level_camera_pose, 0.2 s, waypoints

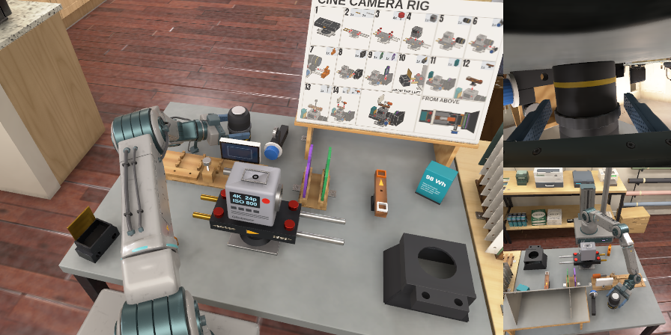R -55 742 933, 90 21 38, -39 0 92, 95. Base. Camera 795, -2 71 71, 100 2 0
R486685483590521538461500592095 B500500500

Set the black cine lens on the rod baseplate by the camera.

R486685483590521538461500592049
